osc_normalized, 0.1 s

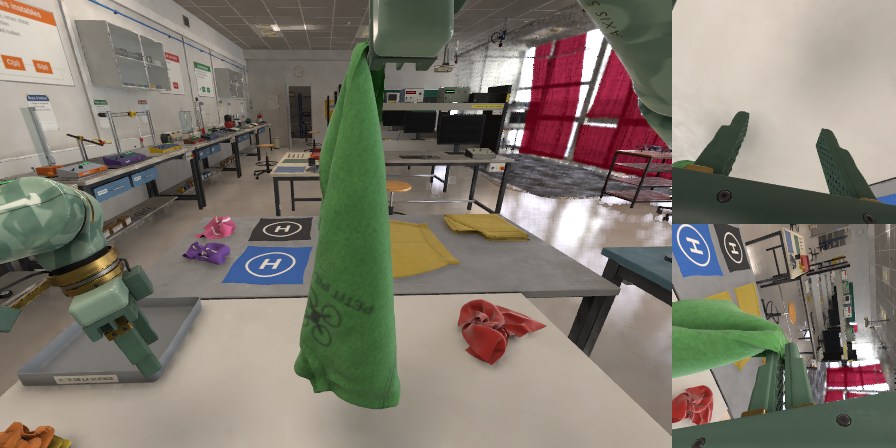R 517 -66 618, 95 1 -30, 30 0 95, 4. L 501 240 248, 2 -27 -96, 85 52 -13, 64. Base. Head -3 22. Camera 179 -5 562, 93 -5 -38, -5 -100 0

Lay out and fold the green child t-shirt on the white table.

[0.000, 0.000, 0.000, 0.000, 0.000, 0.000, 0.89, 0.023, 0.001, 0.022, -0.065, -0.014, -0.055, -0.17, 0.000, 0.000, 0.000, 0.000, 0.000]
